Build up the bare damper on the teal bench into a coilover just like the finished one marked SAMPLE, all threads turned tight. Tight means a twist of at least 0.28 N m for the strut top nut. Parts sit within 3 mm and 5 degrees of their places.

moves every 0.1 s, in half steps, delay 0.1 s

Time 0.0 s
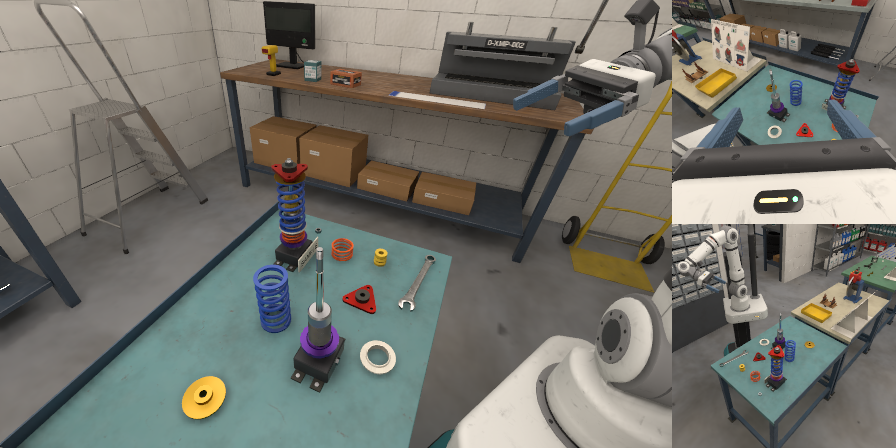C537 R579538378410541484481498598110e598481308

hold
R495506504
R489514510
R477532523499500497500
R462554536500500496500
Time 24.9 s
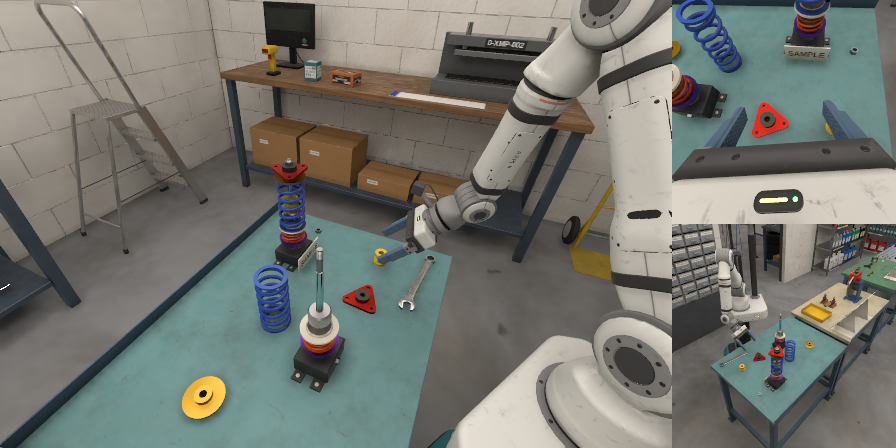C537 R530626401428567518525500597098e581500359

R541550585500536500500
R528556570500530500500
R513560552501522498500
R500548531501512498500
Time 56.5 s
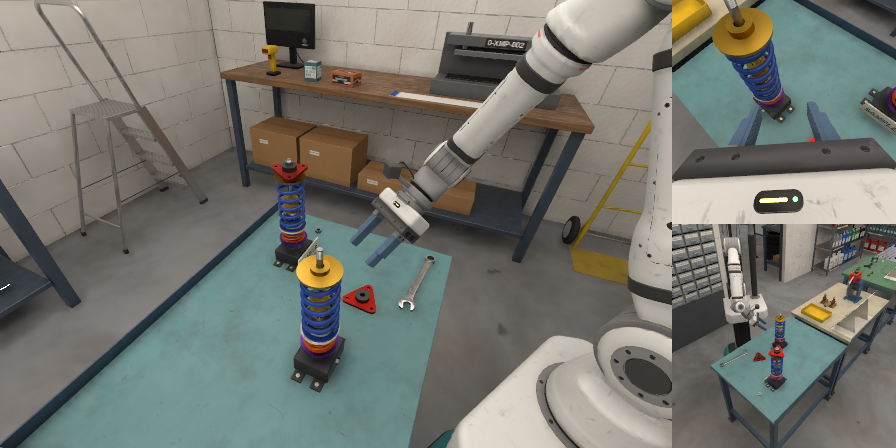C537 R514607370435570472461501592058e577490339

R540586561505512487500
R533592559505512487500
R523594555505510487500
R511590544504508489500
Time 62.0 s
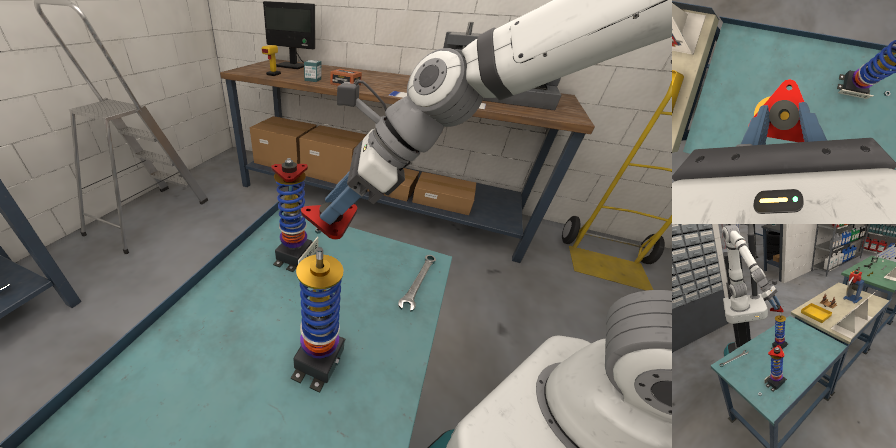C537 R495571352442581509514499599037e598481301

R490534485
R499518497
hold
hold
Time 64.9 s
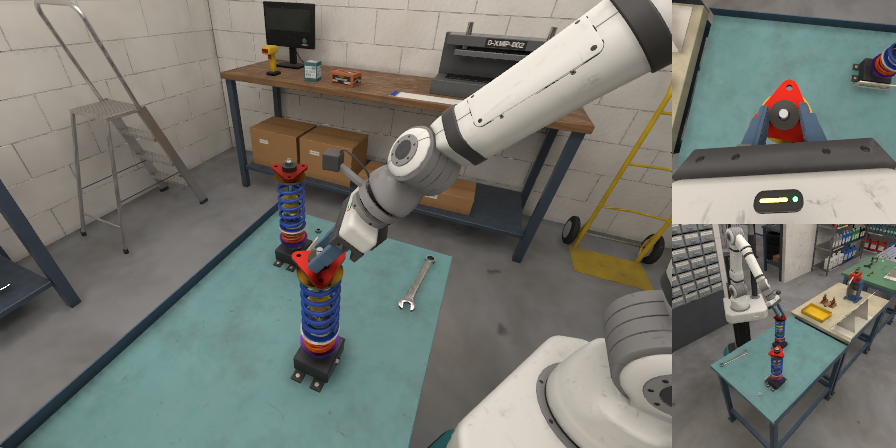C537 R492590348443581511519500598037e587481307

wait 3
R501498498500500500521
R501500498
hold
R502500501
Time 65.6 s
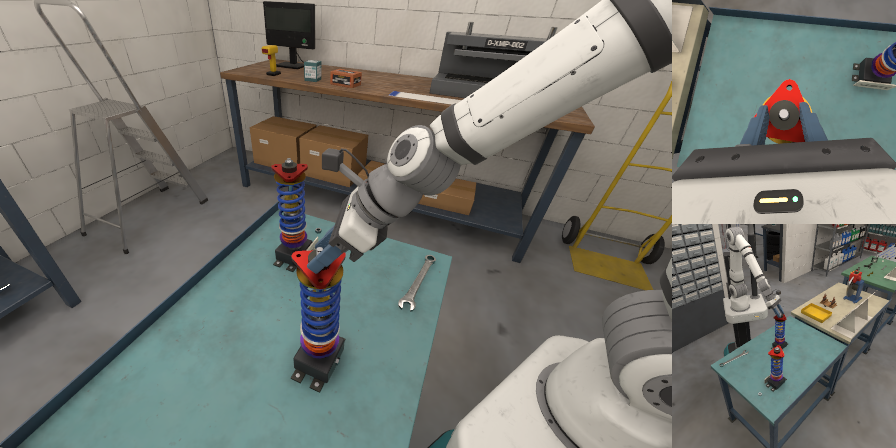C537 R492590348443581511519500598043e587481307

hold
hold
hold
hold
R511492497
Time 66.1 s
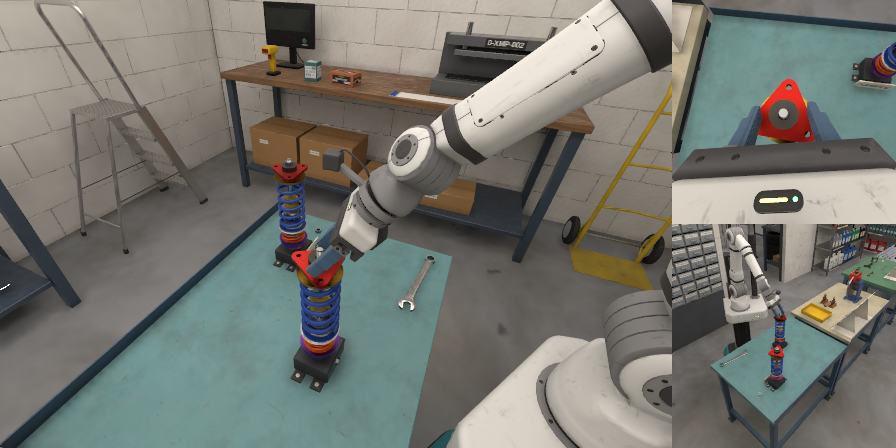C537 R492590348443581511519500598058e587481307

R523484497
R542472504
R557468518501500503500
R563474547501496503500
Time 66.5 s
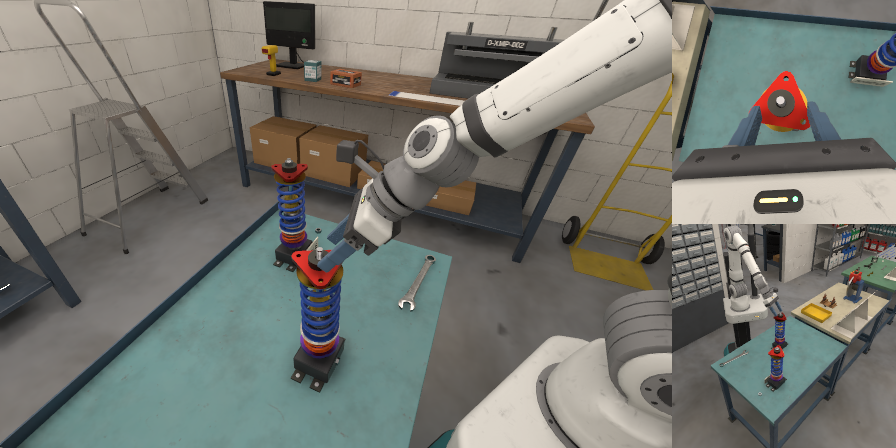C537 R498586348442581511519500598058e593481304

R557486576501494503500
R548498596500494504500
R543506604500494504500
R536512608500494504500
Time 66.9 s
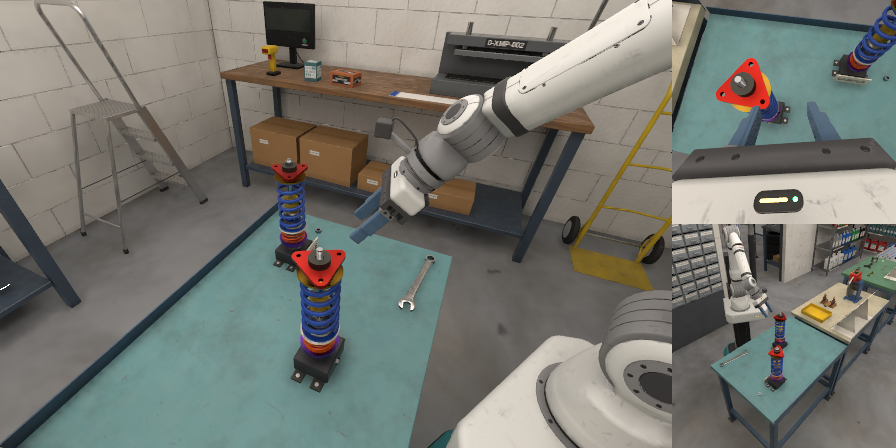C537 R510583364439579509515501599058e596481303

R528520610501494505500
R516530610501492505500
R508536607500492507500
R498544606500492507500
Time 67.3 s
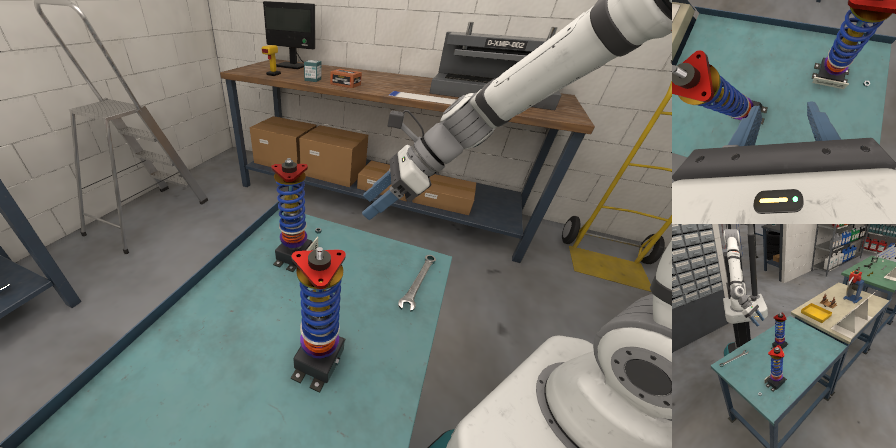C537 R515588386435576505509501600058e588482318

R490548603500492507500
R484554597501492505500
R481556595501494505500
R479558594500494507500
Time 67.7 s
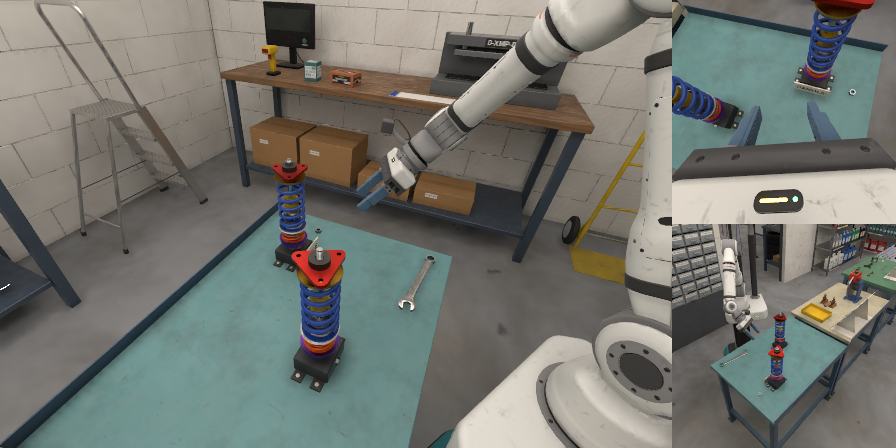C537 R513598407432573501503502600058e580490341

R477560593500492507500
R476562591500492507500
R475562590502494508500
R473564589502494508500
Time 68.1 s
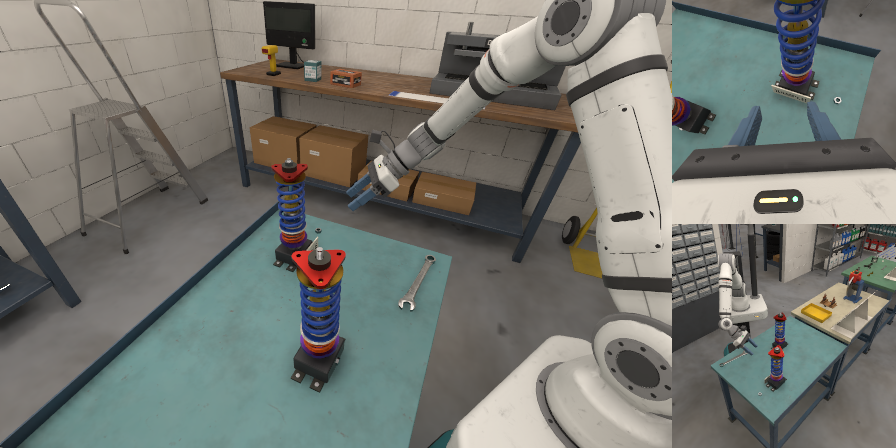C537 R508611427428569497497502600058e574504363

R472566586500492507500
R471568585500492507500
R472568583500494507500
R470570582500494507500
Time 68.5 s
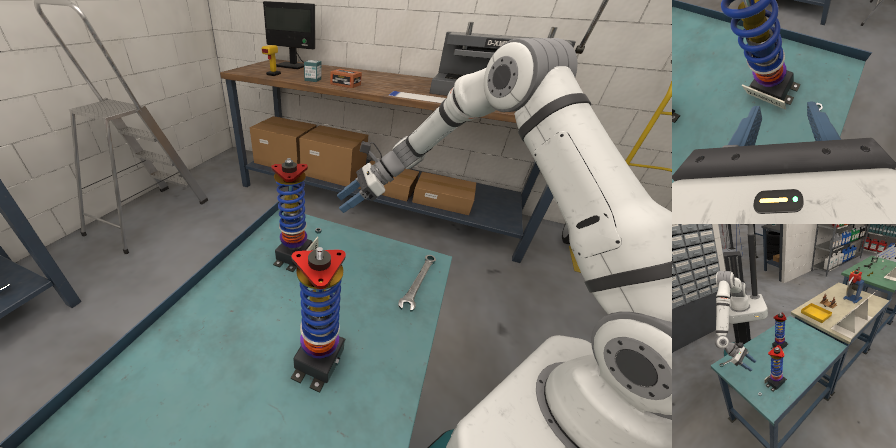C537 R503625445425566492491501600058e570524380

R469572579501494505500
R467572567501494505500
R469568549501496505500
R473552526
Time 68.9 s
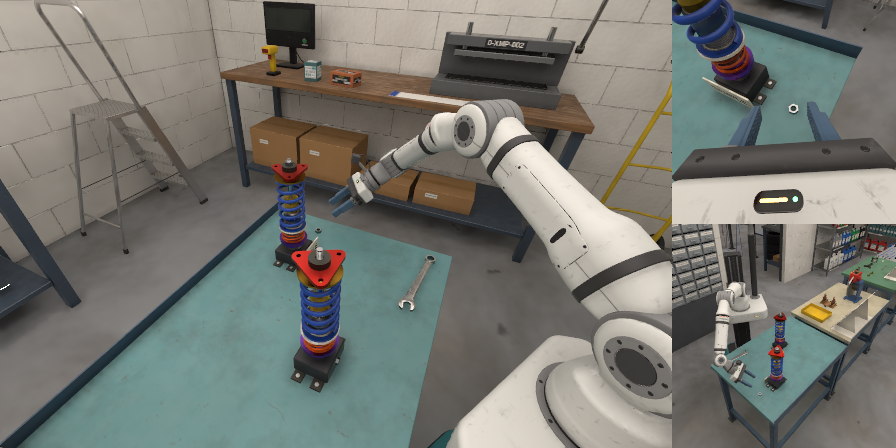C537 R497640460423562488486501599058e567548393

R480534509
R488514500
hold
hold
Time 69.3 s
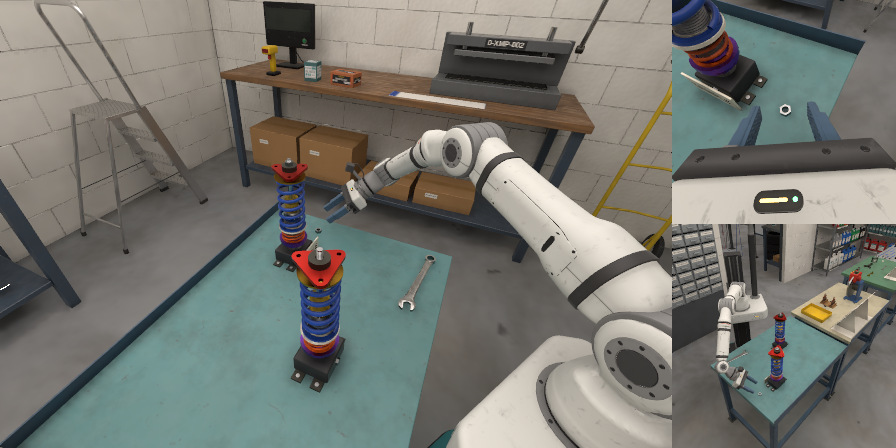C537 R493647462422562489486500599058e565560395

hold
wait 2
R494508499500498500482
R486520496
R475540495500496500500
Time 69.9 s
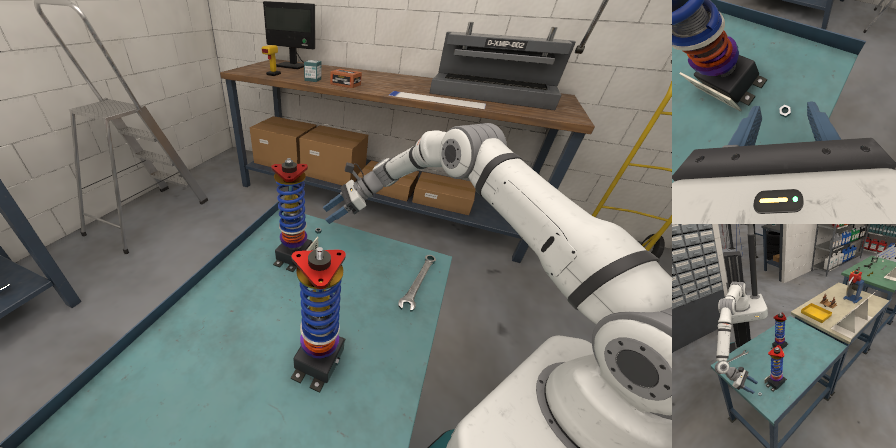C537 R492649462422562488485500599053e564562395

R468550495
R469550493500498500500
R477542496
R486528496
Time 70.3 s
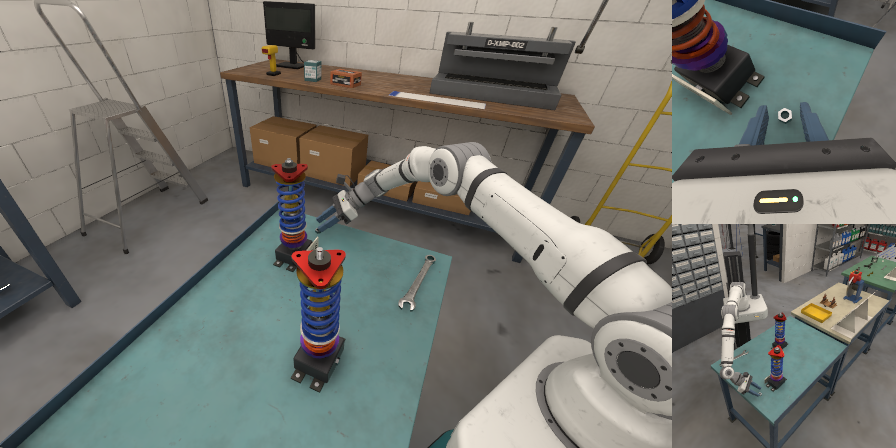C537 R487658461423562487483500599040e561570396

R492520498
R496508500
hold
hold
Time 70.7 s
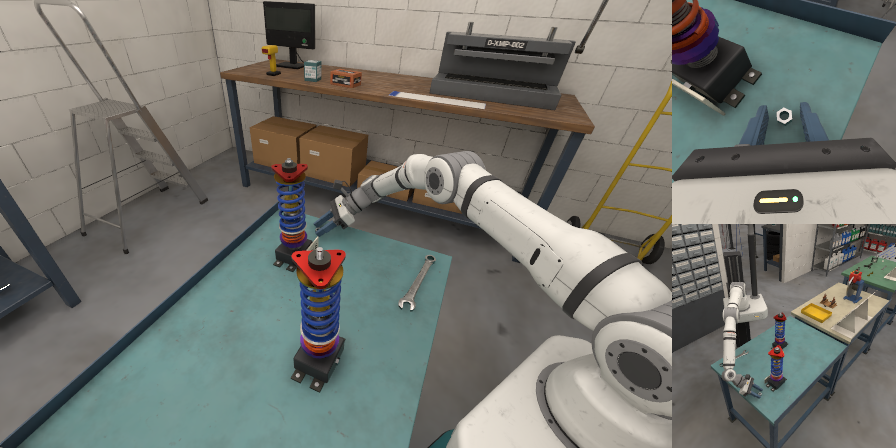C537 R485661461422562487483500599040e560575396

hold
R500500500500500500460
hold
hold
hold
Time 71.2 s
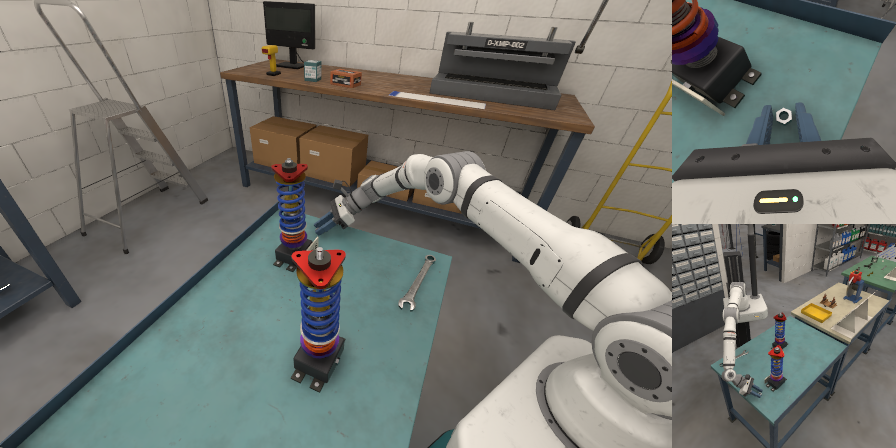C537 R485661461422562487483500599020e560575396

hold
hold
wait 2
R501486498
R500470496
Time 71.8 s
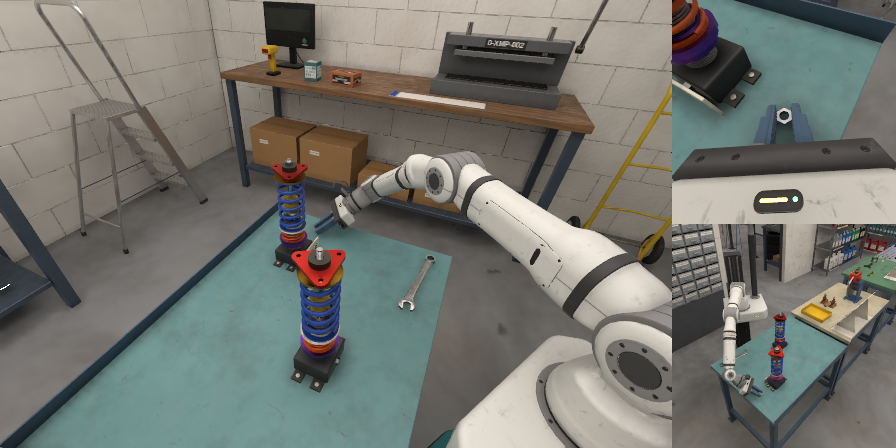C537 R485661461422562487483500599018e560575396

R504444486
R510428471500498500500
R517414452
R521412438500496500500
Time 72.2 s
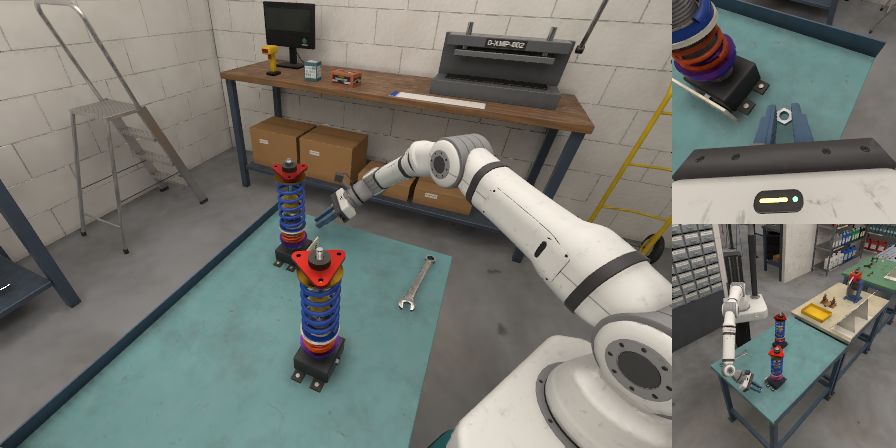C537 R486651458422562487483500599018e560563394

R520412431
R521414429498496499500
R519416425498496499500
R517416424
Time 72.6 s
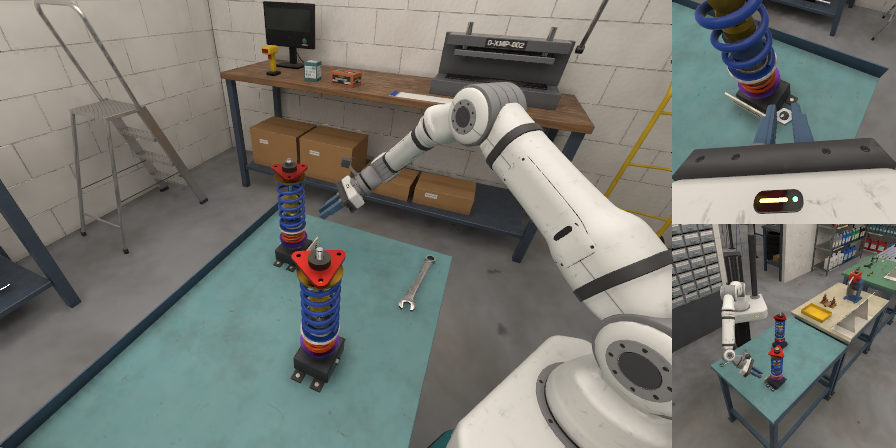C537 R490631443423562486482500598018e564532384

R515418420500496500500
R511420418
R507422418498496499500
R505424417498496499500
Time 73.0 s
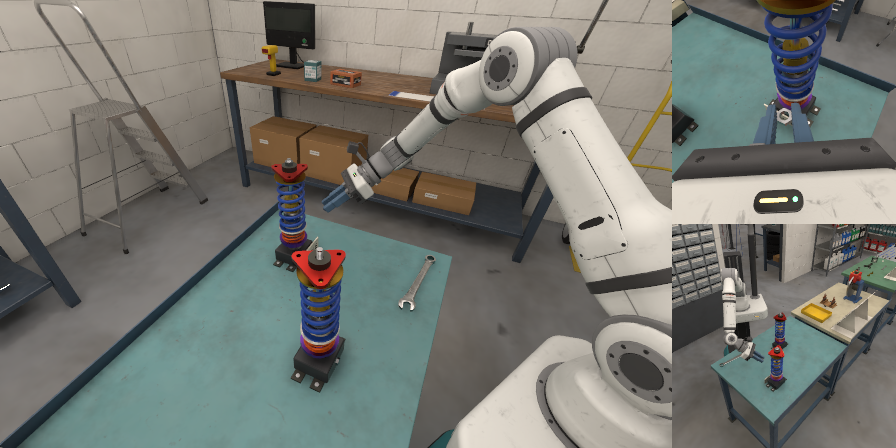C537 R493616428423562485480499598018e566518374

R503426413
R502428410499496502500
R499430408
R498434410498496499500
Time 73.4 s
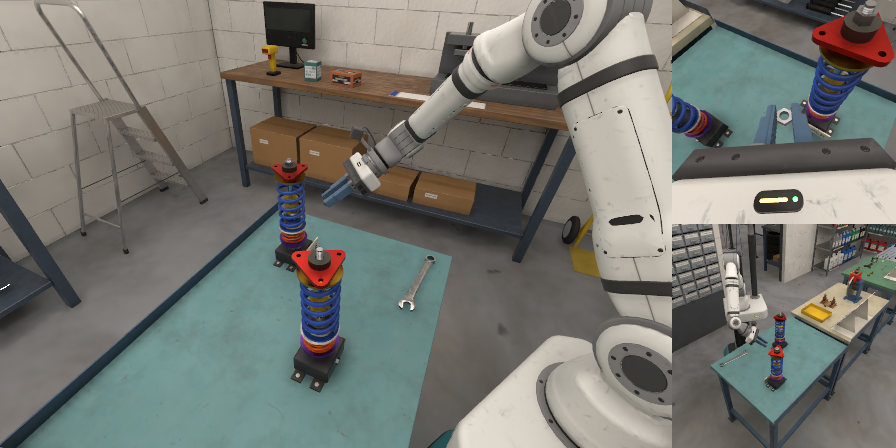C537 R493601410423562483478500598018e569502358

R495438406498496499500
R497444403500496500500
R497450398500496500500
R498454397500496500500
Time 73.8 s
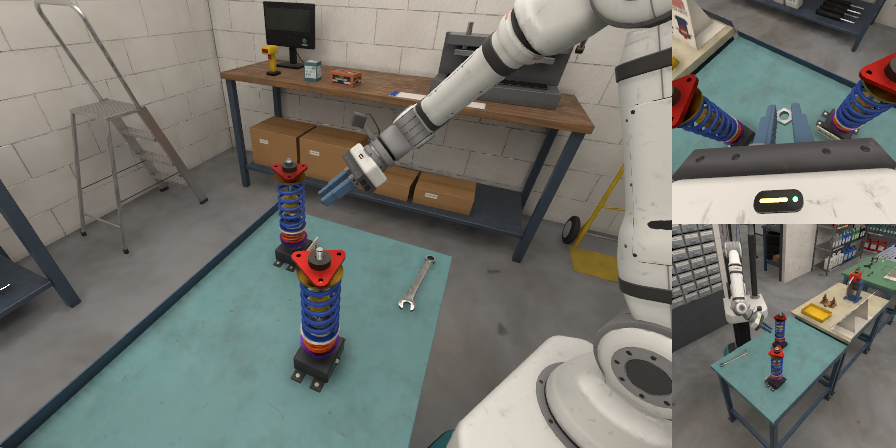C537 R492588391424562481476500597018e574491341

R498460394
R499466392500496500500
R500472391
R501480393497496501500
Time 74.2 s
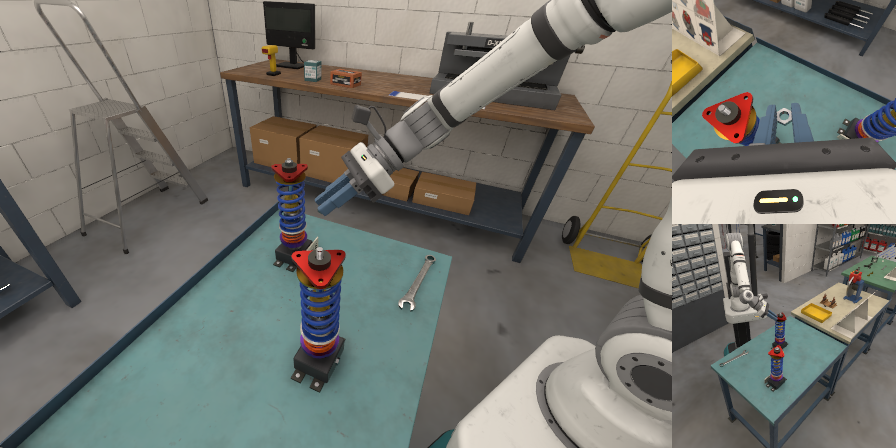C537 R492580369424562480474499597018e580484323

R499488408497496501500
R498496429
R499508458500498500500
R502518480
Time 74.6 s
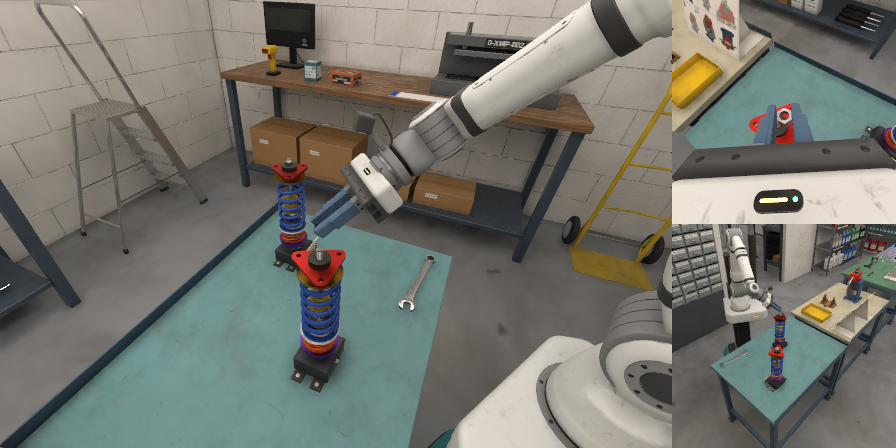C537 R491577349424562478473500596018e587482312

R500516496
hold
hold
hold
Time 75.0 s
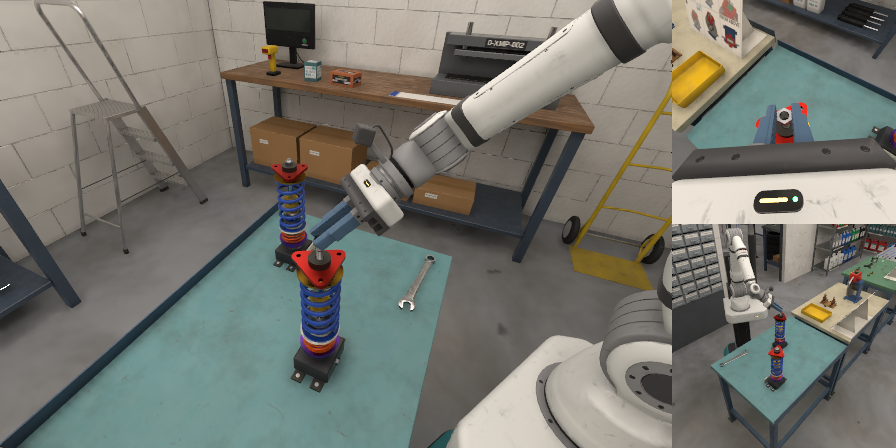C537 R491580347425562478472500596018e587482312

hold
R500504500
R500510500
R500512500
R500512500
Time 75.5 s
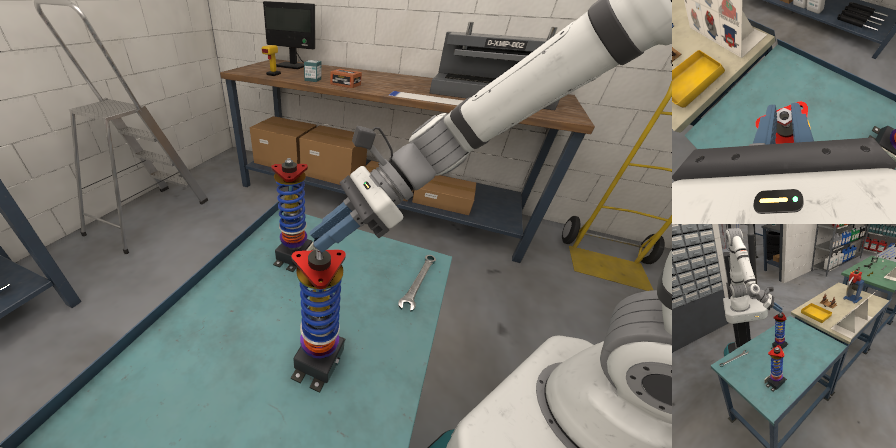C537 R491581347424562478472500596018e586482312

R500512500
R500512500
R500512500
R500512500
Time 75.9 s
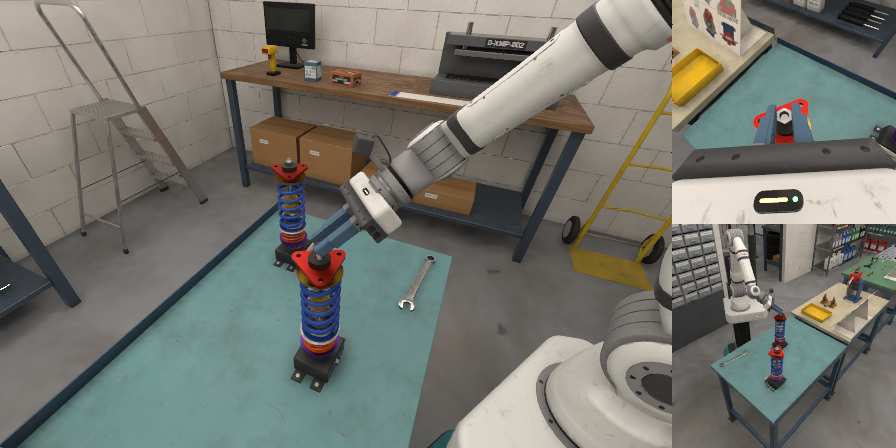C537 R491583347424562478472500596018e584482314

R500512500
R500510500
R500500500
hold
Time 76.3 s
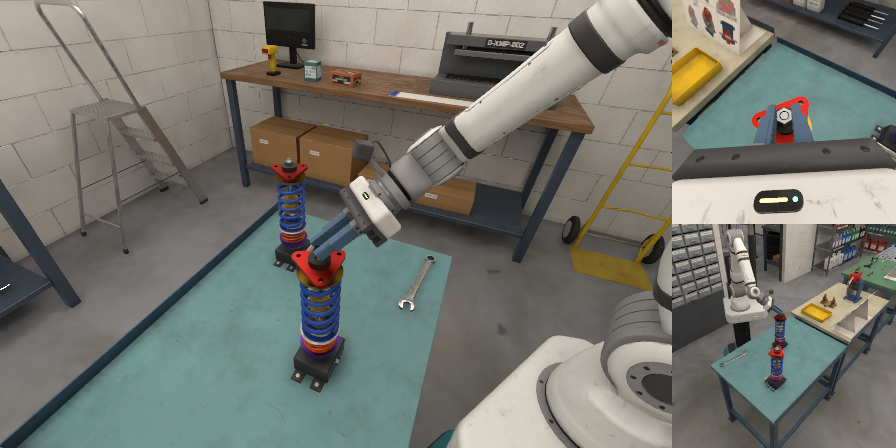C537 R491585347424562478472500596018e583482315

hold
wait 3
R500500500500500500522
hold
hold
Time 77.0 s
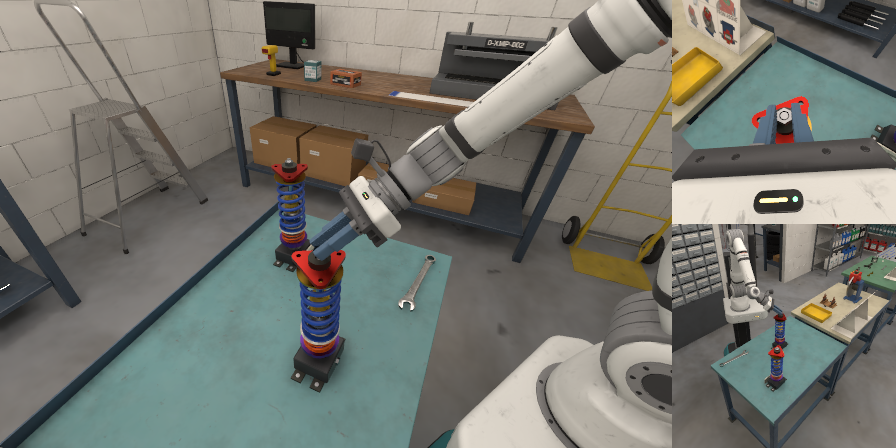C537 R491585347424562478472500596018e583483315

hold
hold
hold
R500498500
R500490500
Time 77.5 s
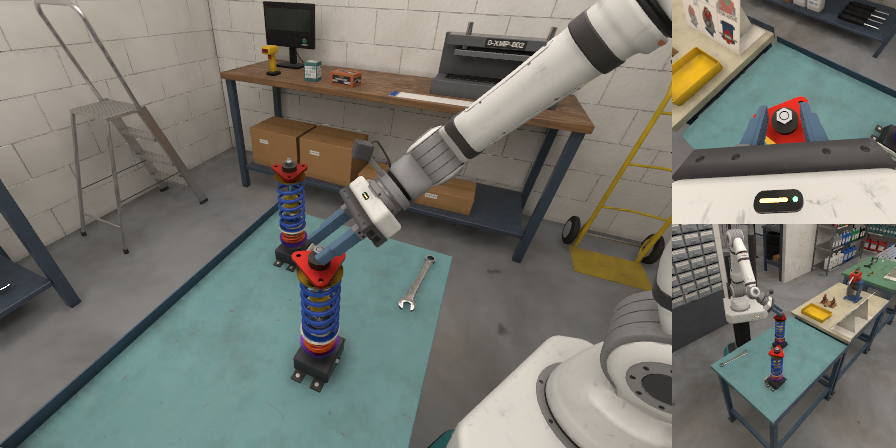C537 R491585347424562478472500596040e583483315

R502478501501500498500
R509464505503500490500
R517450510505500480500
R526438515507500472500
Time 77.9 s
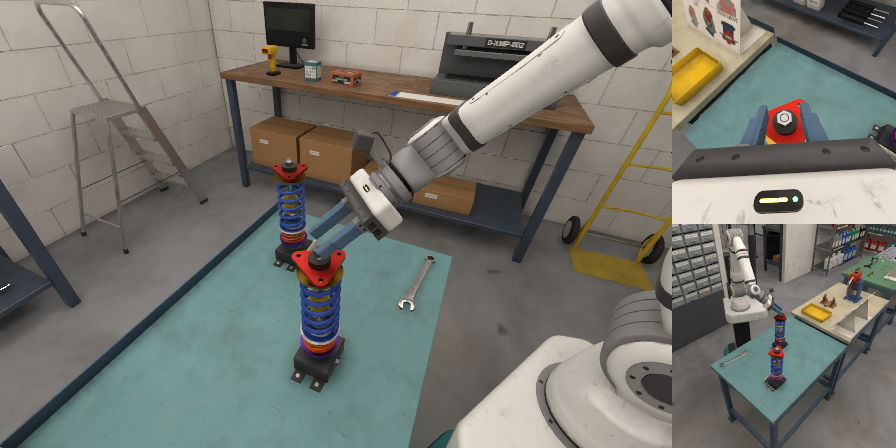C537 R492581347426564478472500596040e586482312

R531430518509500468500
R532428521510500467500
R532428521511500465500
R527438521509502468500
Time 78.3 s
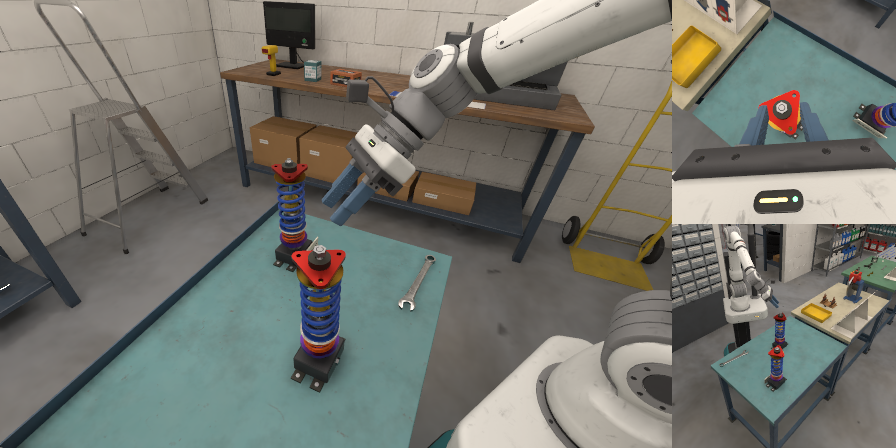C537 R498567351441579482472500596040e594481304

R523448516509502473500
R514466511508500475500
R507480504508500475500
R499494502507500476500
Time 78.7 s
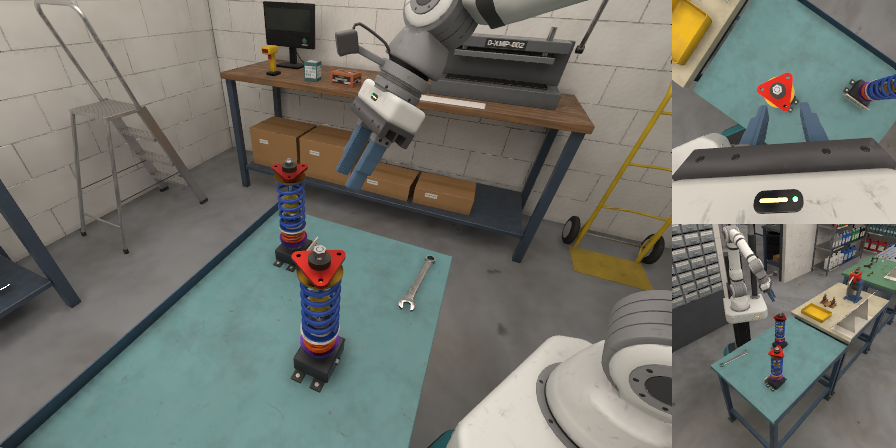C537 R503556354459590488472500596040e596481303

R497500498507500476500
R492518493506500478500
R486540489505500480500
R475566483505500480500
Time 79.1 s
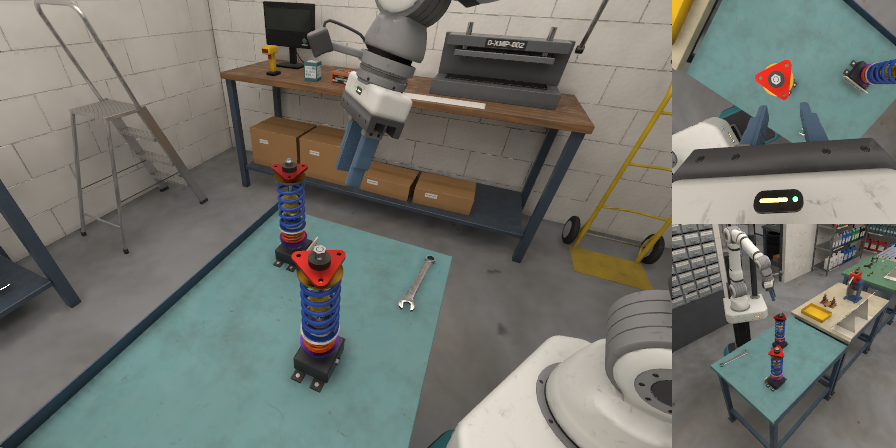C537 R502556354475597493472500596040e592481306

R468582479507500476500
R468586476507500476500
R470580480508500479500
R479560485505500484500
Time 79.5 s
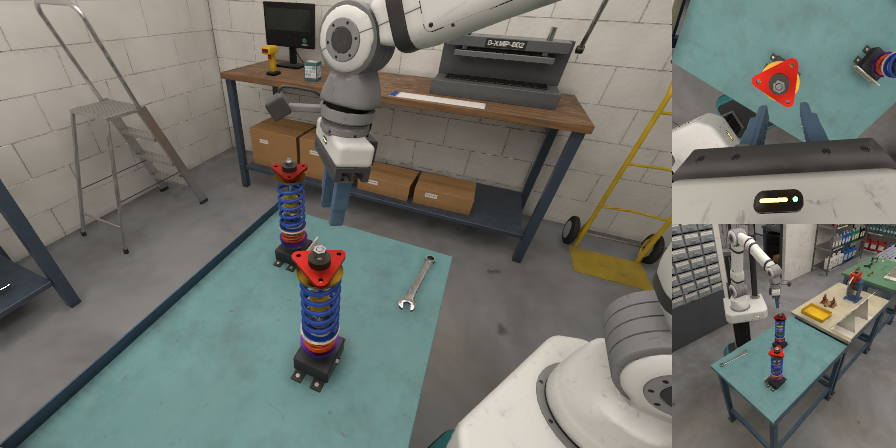C537 R496572350491600497472500596040e580483311

R487538490503500490500
R494516494
R499506497501500498500
hold
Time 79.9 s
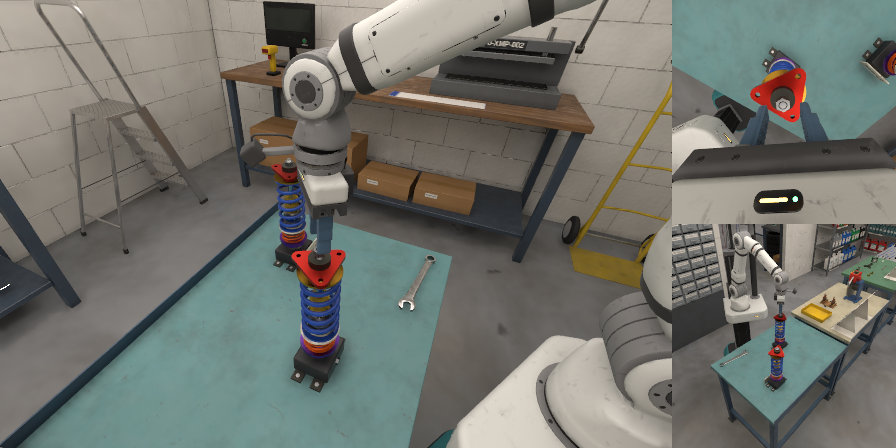C537 R493581347500600500472500596040e571485313

hold
R500498500500488500500
R500498500500472500500
R500502500500446500500
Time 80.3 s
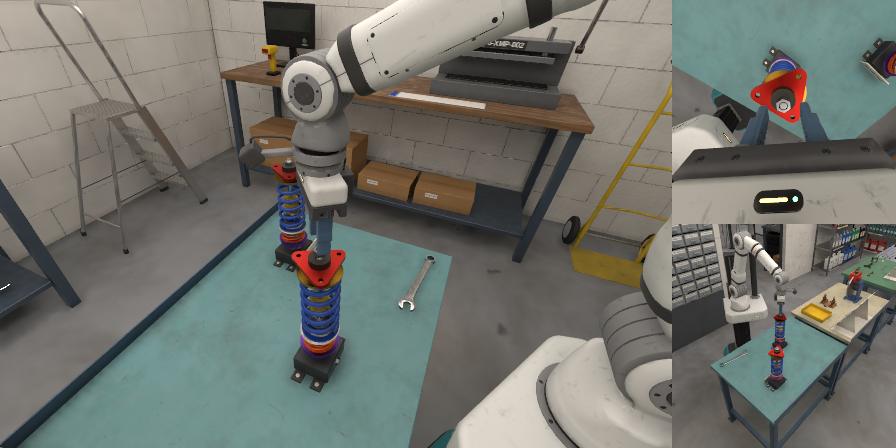C537 R493581347500600500467500594040e571485313

R500504500500422500500
R500504500498404499500
R500502500498394499500
R500502500500390500500
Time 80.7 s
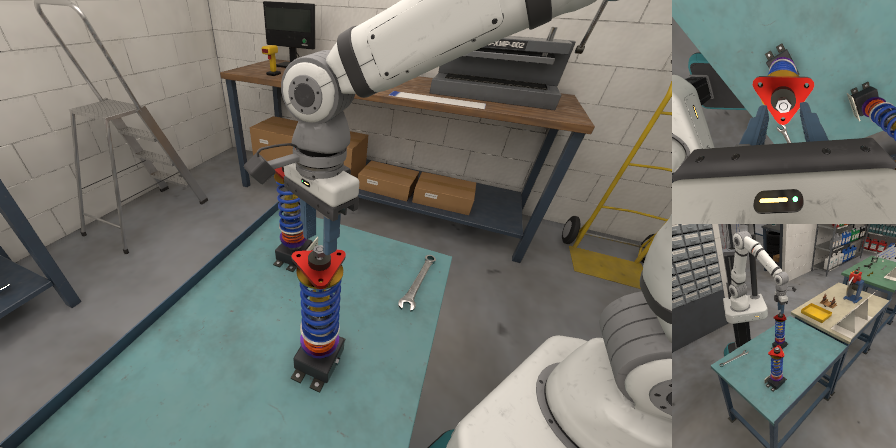C537 R493582347500600500426500568040e571485314

R501504498500390500500
R501504498500390500500
R500504500500390500500
R500504500500390500500
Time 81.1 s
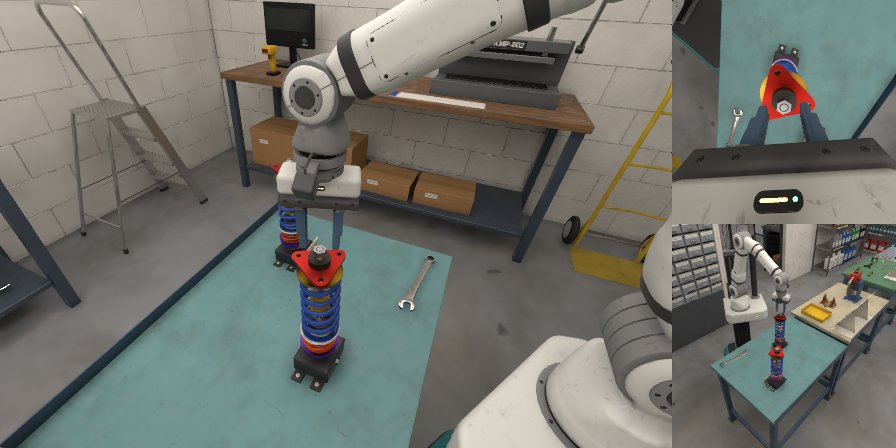C537 R493583347500600500400500495040e571485314

R500504500501390498500
R500504500501390498500
R500502500500390500500
R503502499500392500500
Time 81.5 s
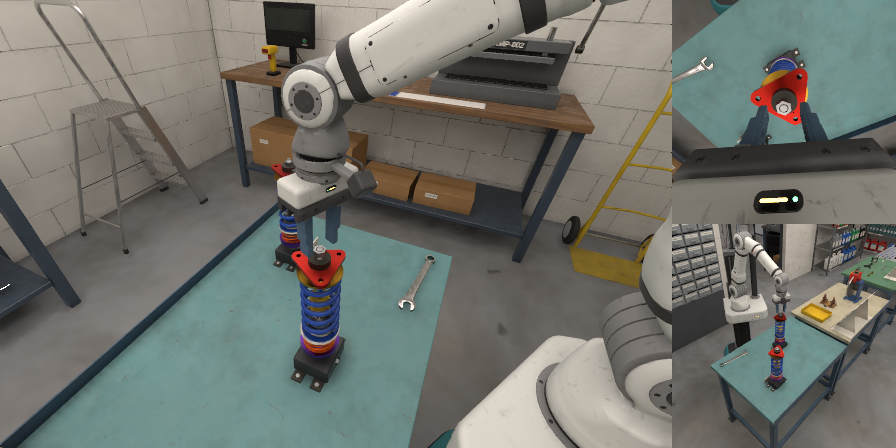C537 R493583347500600500434500425040e570485314

R502504501501392498500
R500504500501390498500
R498504499500390500500
R501504498500390500500
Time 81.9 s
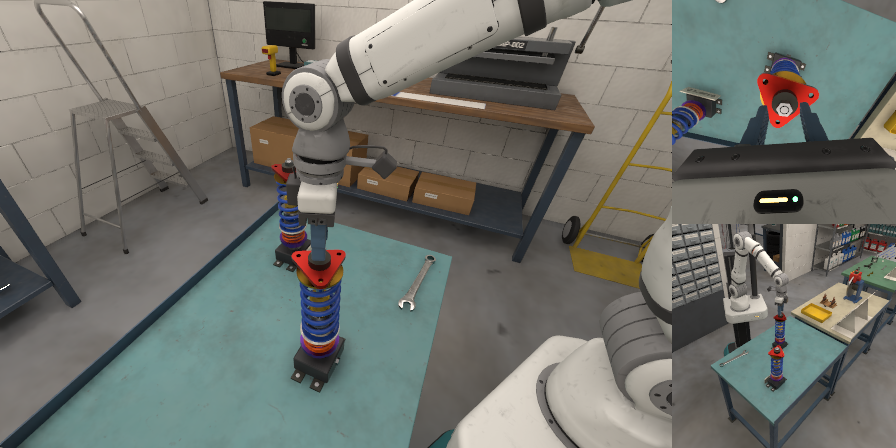C537 R493584347500600500506500400040e570485314

R500504500500390500500
R500504500501390498500
R500504500501390498500
R500504500500390500500
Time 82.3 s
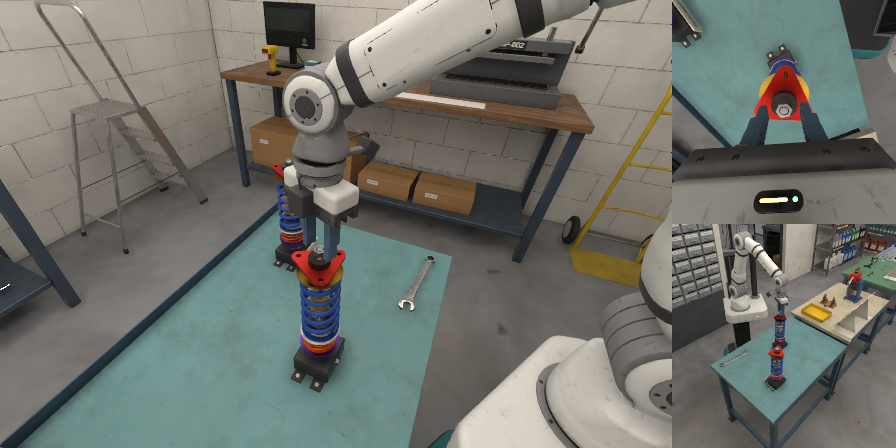C537 R493585347500600500576500434040e570485314

R500504500500390500500
R500504500500390500500
R501504498500392500500
R500502500500398500500
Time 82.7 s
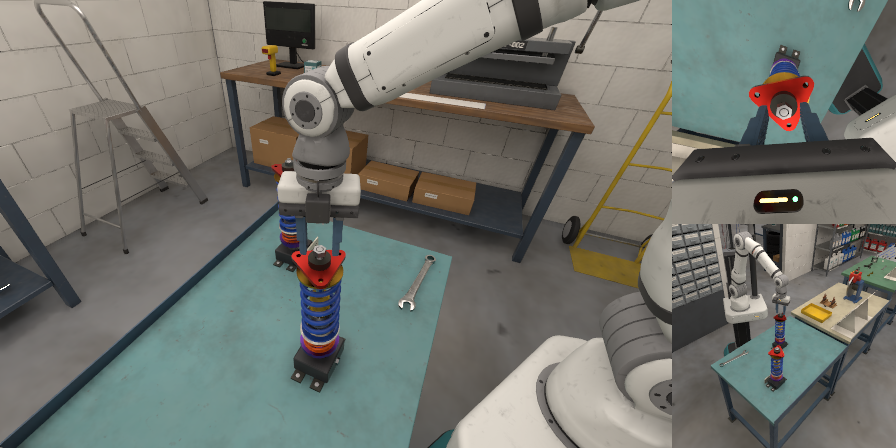C537 R493586347500600500598500518040e569485314

R500502500500408500500
R500502500500432500500
R500502500500458500500
R500500500500480500500
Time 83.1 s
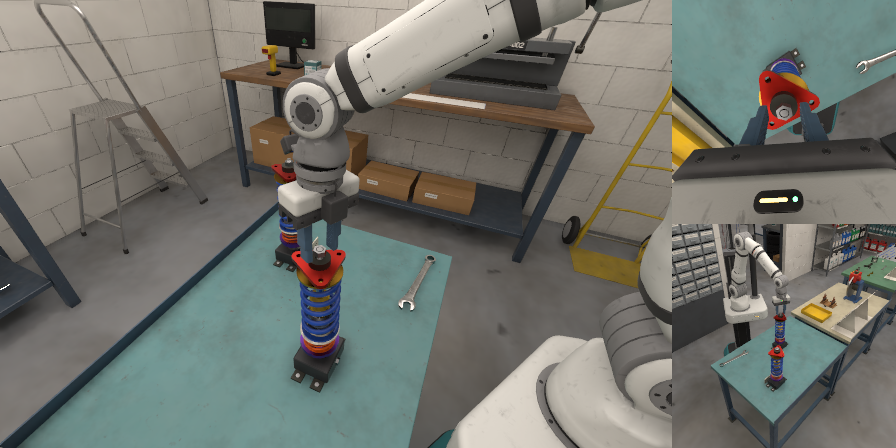C537 R493587347500600500575500566040e569485314

hold
hold
R500500500500500500460
hold
